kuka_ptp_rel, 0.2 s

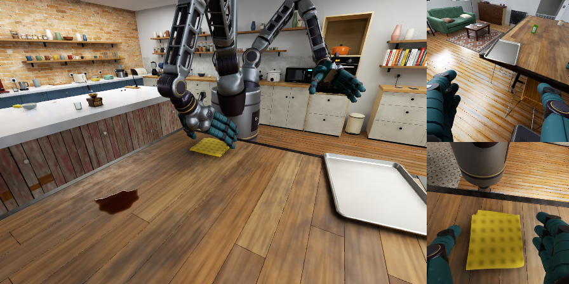R joints 60 23 -25 114 15 66 -101, 133 -544 1137, 5 64 -76, 99 7 12, 194, tips 0 -112 232, 37 110 235, 0 110 235, -37 110 235. L joints 17 24 13 133 -94 -32 119, 598 -29 1299, 36 -79 -50, -89 -45 8, 202, tips 0 120 232, 37 -117 234, 0 -117 234, -37 -117 234. Torso joints 312. Camera 589 -1283 1507, -47 78 -42, 86 51 -2

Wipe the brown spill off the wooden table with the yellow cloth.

R: PTP_REL {A1 0.14, A2 0.54, A3 0.13, A4 -0.15, A5 0.24, A6 -0.32, A7 -0.17}
R: GRIP(194.2)
